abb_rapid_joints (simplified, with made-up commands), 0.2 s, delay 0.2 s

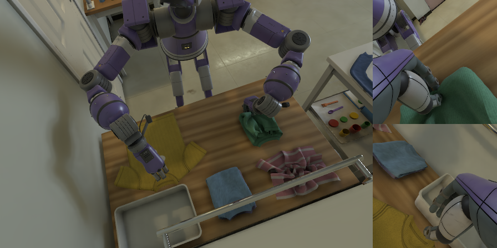R joints 107 46 -67 83 75 -63 4, 649 -196 133, 0 0 -100, 87 50 0, 26, tips 15 26 124, 21 68 126, 4 67 126, -12 68 121. L joints 103 50 -83 93 104 -104 -128, 421 245 15, 4 1 -100, 99 14 4, 1, tips 15 -42 122, 21 -57 125, 4 -58 125, -13 -55 122. Torso joints 330. Base. Camera 915 -51 872, -51 -2 -86, 15 98 -11
T_ROB_R: MoveAbsJ [107.3,45.7,-66.6,82.9,75.0,-63.4,4.4], v10, fine, tool0;
T_ROB_R: g_MoveTo 26.2;
T_ROB_R: Set_thumb [15.4,26.5,124.2];
T_ROB_R: Set_index [21.1,67.9,125.7];
T_ROB_R: Set_middle [4.2,67.5,125.5];
T_ROB_R: Set_ring [-12.4,67.9,121.4];
T_ROB_L: MoveAbsJ [102.8,50.5,-83.3,93.0,103.6,-104.1,-127.9], v10, fine, tool0;
T_ROB_L: g_MoveTo 1.1;
T_ROB_L: Set_thumb [15.3,-41.7,121.8];
T_ROB_L: Set_index [20.7,-57.3,125.0];
T_ROB_L: Set_middle [3.7,-58.4,124.6];
T_ROB_L: Set_ring [-12.8,-54.5,122.0];
Set_torso [329.9];
Set_base [0.0,0.0,0.0];

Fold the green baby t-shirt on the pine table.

T_ROB_R: MoveAbsJ [107.3,45.6,-66.6,82.8,75.0,-63.4,4.4], v10, fine, tool0;
T_ROB_R: Set_thumb [15.3,26.5,124.2];
T_ROB_R: Set_middle [4.2,67.4,125.6];
T_ROB_L: MoveAbsJ [102.7,50.0,-83.4,92.0,103.4,-104.1,-128.4], v20, fine, tool0;
T_ROB_L: g_MoveTo 0.0;
T_ROB_L: Set_thumb [19.3,-66.6,109.8];
T_ROB_L: Set_index [19.6,-38.9,117.0];
T_ROB_L: Set_middle [4.3,-48.5,120.7];
T_ROB_L: Set_ring [-12.8,-52.7,122.0];
Set_base [-0.1,0.1,0.0];
